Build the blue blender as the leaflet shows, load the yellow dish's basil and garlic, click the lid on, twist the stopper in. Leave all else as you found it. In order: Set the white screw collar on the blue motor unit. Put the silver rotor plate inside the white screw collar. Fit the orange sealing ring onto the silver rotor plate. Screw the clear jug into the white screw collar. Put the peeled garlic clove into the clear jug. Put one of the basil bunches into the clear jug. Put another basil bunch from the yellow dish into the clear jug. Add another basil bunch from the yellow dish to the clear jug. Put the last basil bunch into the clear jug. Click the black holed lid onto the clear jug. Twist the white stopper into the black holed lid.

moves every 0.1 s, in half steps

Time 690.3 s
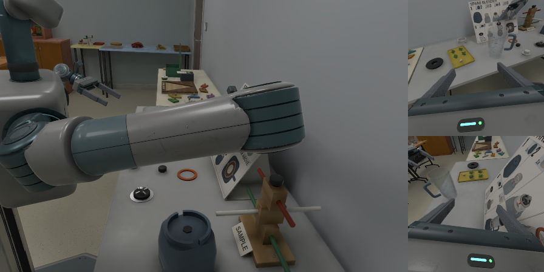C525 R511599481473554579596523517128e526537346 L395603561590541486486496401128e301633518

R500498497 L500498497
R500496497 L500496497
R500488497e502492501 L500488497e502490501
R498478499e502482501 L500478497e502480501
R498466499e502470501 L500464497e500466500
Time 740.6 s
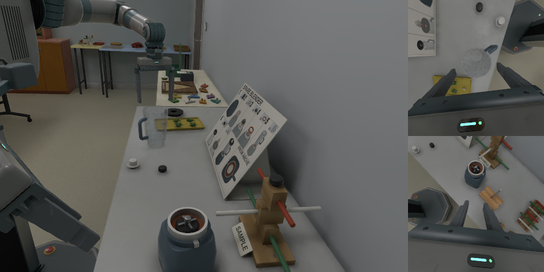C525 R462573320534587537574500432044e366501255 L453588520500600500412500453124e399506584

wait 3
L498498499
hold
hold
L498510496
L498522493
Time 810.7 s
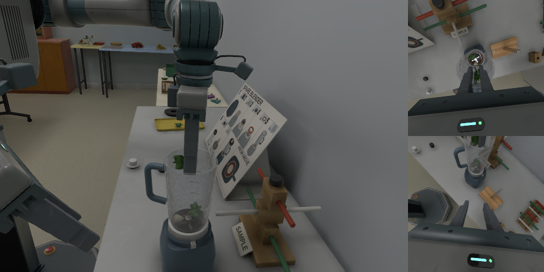C525 R462573320534587537574500432044e365501255 L497576365500600500499500400019e476501447

L497616500
L499596502
L497572503
L497542503
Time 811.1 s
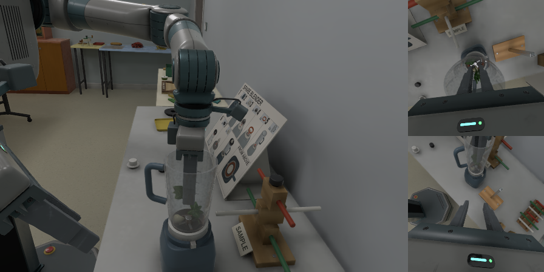C525 R462574319534587537574500432044e365501255 L497593365500600500499500400019e475511446

hold
hold
hold
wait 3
L498498506
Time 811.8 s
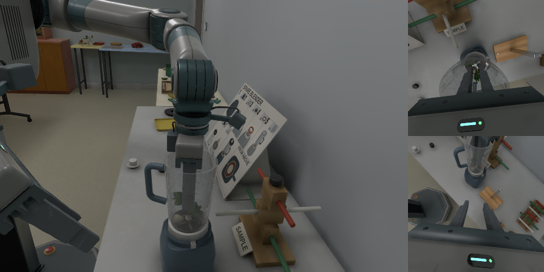C525 R462574320534587537574500432044e365501255 L497596365500600500498500400019e475513446

hold
hold
hold
hold
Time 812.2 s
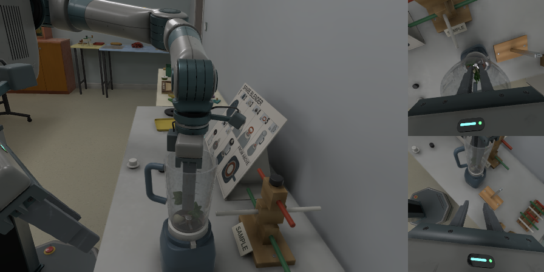C525 R462574320534587537574500432044e365501255 L497596365500600500498500400019e475513447

L499498504500500500514
hold
hold
L499496502
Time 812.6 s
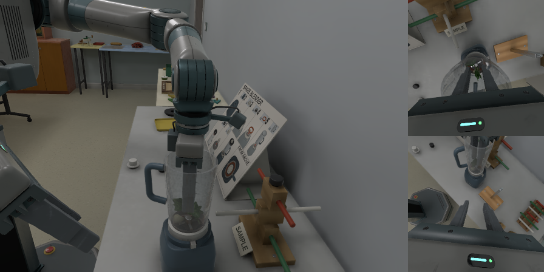C525 R462574320534587537574500432044e365501255 L497596365500600500498500400033e475513447

hold
hold
hold
L497498503
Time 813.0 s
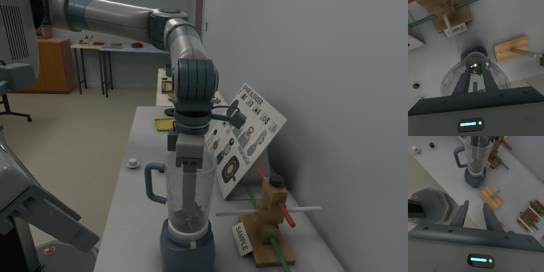C525 R462574320534587537574500432044e365501255 L497596365500600500498500400033e475513447

L497496503
L497474503
L497446503
L497410503
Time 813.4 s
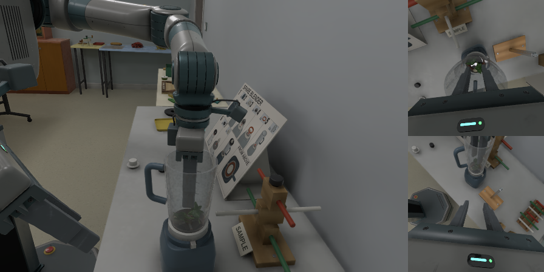C525 R462574320534587537574500432044e365501255 L497591365500600500498500400033e475511447

L497382503
L497366503
L498362506
L496372520
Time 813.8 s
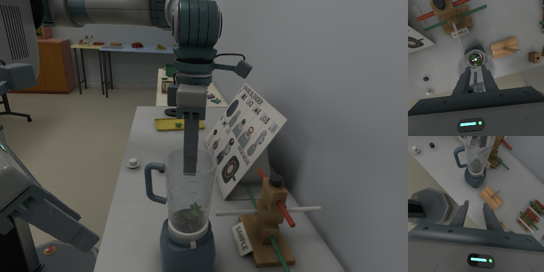C525 R462573320534587537574500432044e365501255 L497571365500600500498500400033e476500448

L496390543
L494422583501498498500
L491454622501496498500
L491480653501494498500
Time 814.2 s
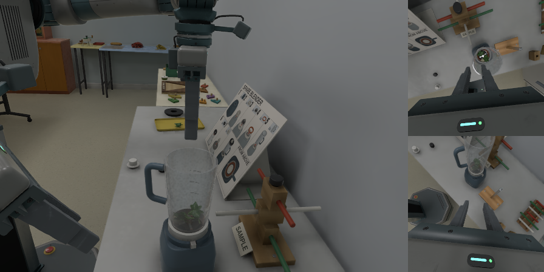C525 R462574319534587537574500432044e365501255 L496558378502600500500500400033e478491459

L492492669500494500515
L490504677500494500500
L488512679501494498500
L488522679501494498500
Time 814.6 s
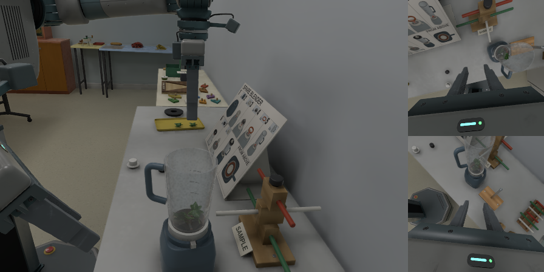C525 R462573320534587537574500432044e365501255 L495559406503600500503500400048e480490487

L488530673501494498500e475514660
L489536669503494500500e468520650
L489542662503494500500e461522643
L489546659500494500500e452530641
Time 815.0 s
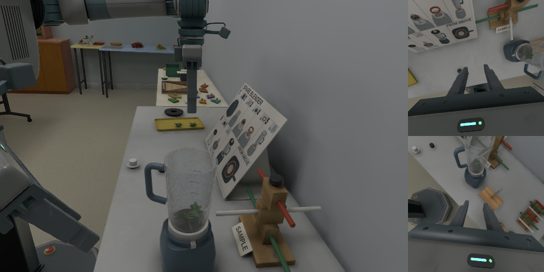C525 R462573320534587537574500432044e365501255 L494565433504600501506500400048e475492513

L490552657501494498500e444532638
L491556660501494498500e436536636
L491558660501494498500e428532630
L491560660501492498500
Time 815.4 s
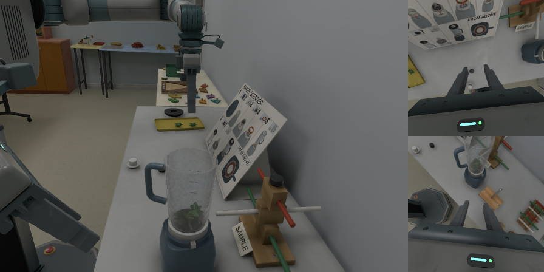C525 R462573320534587537574500432044e365501255 L493574458505600501510500400048e465498536

L491560660
L491560660501494498500
L489562662501494498500
L489562662500494497500e398528597
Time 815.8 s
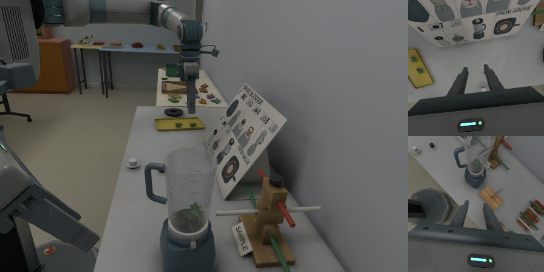C525 R462573320534587537574500432044e365501255 L492584484506600501513500401048e450503555

L491562660500494497500e395522590
L491560660501494496500e396518580
L489562662503494497500e403516568
L491562660503494497500e404512561
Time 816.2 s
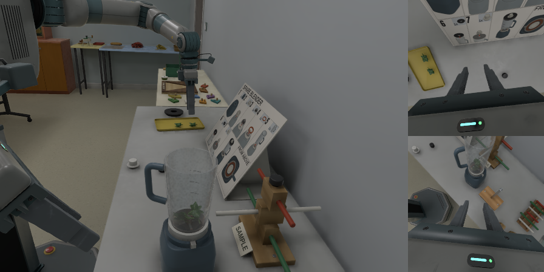C525 R462573320534587537574500432044e365501255 L491594510507600501517500401048e433507569

L491562660501494498500
L491560660500494497500
L491560660501492496500
L491560660
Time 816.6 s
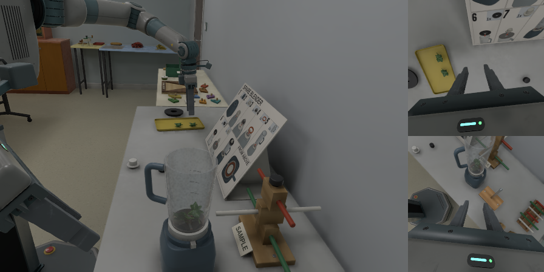C525 R462573320534587537574500432044e365501255 L490605536508600501520500402048e418508577

L491560660503494497500
L491560660503494497500
L492562659501494496500
L492562649501494496500
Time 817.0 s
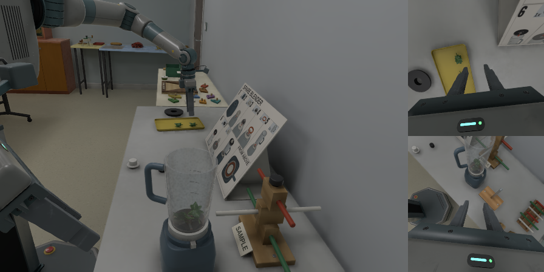C525 R462573320534587537574500432044e365501255 L489615561509600502523499403048e410510581

L492564633
L494556593501496498500
L495544550
L499526517
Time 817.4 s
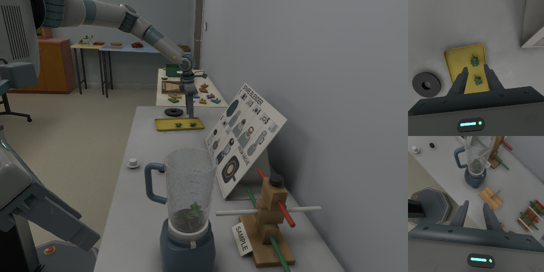C525 R462573320534587537574500432044e365501255 L488624576510600502525499403048e409512581

L499514504
hold
hold
hold
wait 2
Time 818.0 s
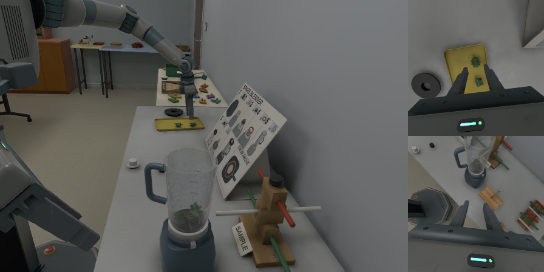C525 R462573320534587537574500432044e365501255 L488626576510599502525500403048e410512581

L498498496
hold
L498498496
hold
hold
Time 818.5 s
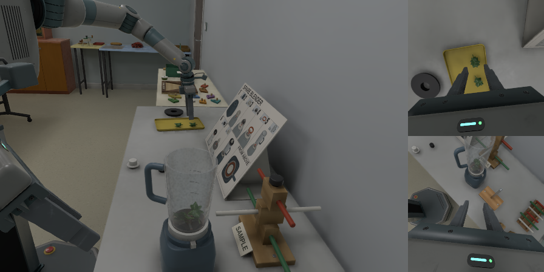C525 R462573320534587537574500432044e365501255 L488626576510599502525500403048e410512581

hold
L506508502501508498500e518498494
L513518506501516498500e526504490
L522530511501526498500
L525540513500528500500
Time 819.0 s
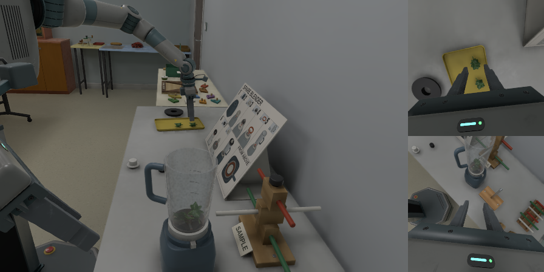C525 R462573320534587537574500432044e366501255 L490628576511599502519500402048e413513579

L521544509500522500500
L511544506
L503538503
L500528500
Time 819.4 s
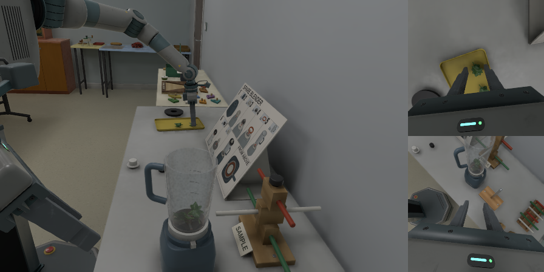C525 R462573320534587537574500432044e365501255 L493636578510599501509500400048e418516577

hold
hold
hold
L498498499500500500497
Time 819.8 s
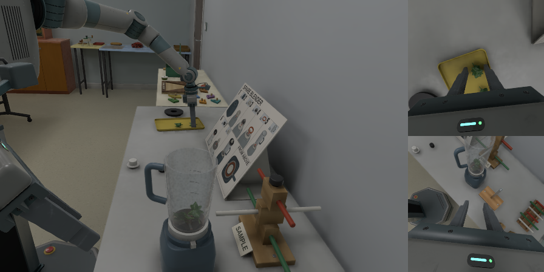C525 R462573320534587537574500432044e365501255 L493638578511599501509500400048e419517576

L498498499500500500496
L498498499500500500497
hold
L497498500500500500497
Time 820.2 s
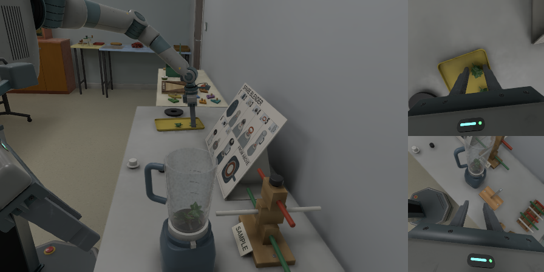C525 R462573320534587537574500432044e365501255 L493638578510599501509500400042e419518576

hold
L497498500500500500497
hold
L500498500501500498497
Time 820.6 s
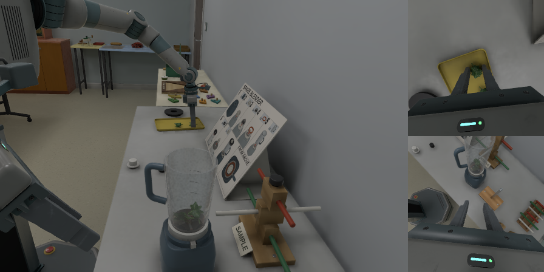C525 R462573320534587537574500432044e365501255 L493638578510599501509500400036e419518576

hold
L498498499500500500497
hold
L498496499500500500497
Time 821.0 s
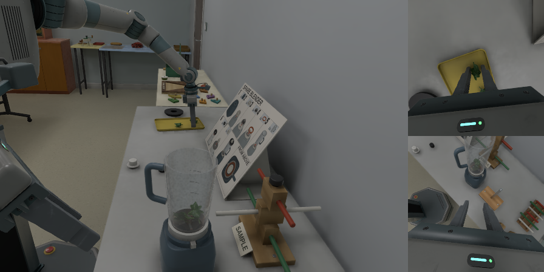C525 R462573320534587537574500432044e365501255 L493638578511599501509500400030e419518576

hold
L498496499500500500497
hold
L497498500500500500497
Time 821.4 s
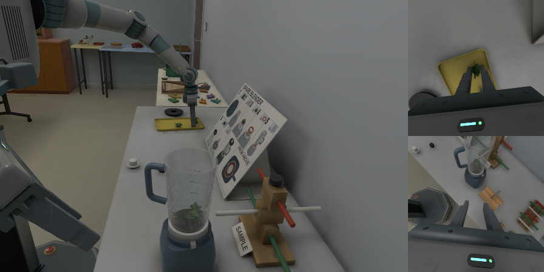C525 R462573320534587537574500432044e365501255 L493638578510599501509500400024e419517576

hold
L498498499500500500497
L498498499
hold
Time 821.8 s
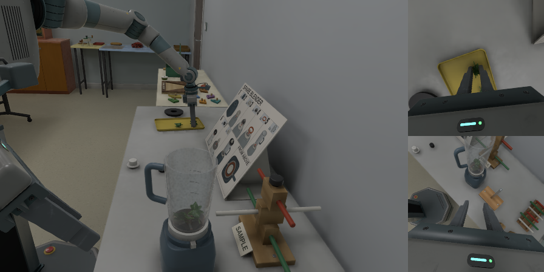C525 R462573320534587537574500432044e365501255 L493638578510599501509500400020e419518576

hold
L497486500
L497474497
L500456482
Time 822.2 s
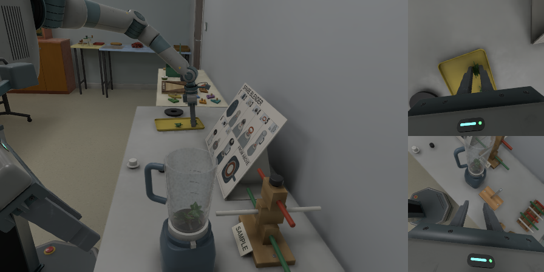C525 R462573320534587537574500432044e365501255 L493636578510599501509500400020e418517577

L500442459
L500432420
L500428389
L500426364500500503500
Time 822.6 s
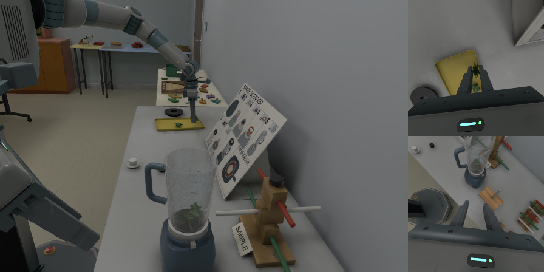C525 R462573320534587537574500432044e365501255 L493627568510599501509500400020e415513578

L501424354
L501424346e530480488
L500424348
L501424346497500503500
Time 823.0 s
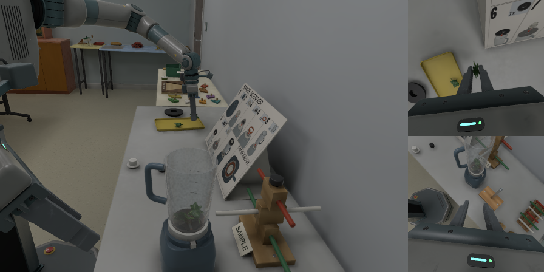C525 R462573320534587537574500432044e365501255 L494615544510600501509501400020e418510577

L499424347
L499424347
L500424345500502503500
L499426347e588480446
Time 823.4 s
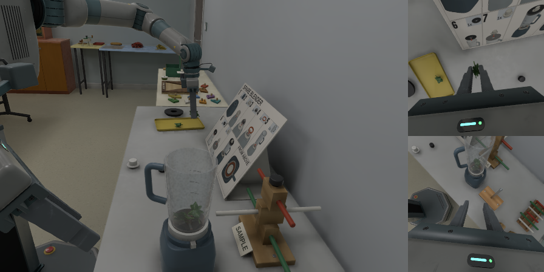C525 R462573320534587537574500432044e365501255 L494603519508600501509500400020e428509572

L501424346499500504500
L500424348
L500424348
L499424347
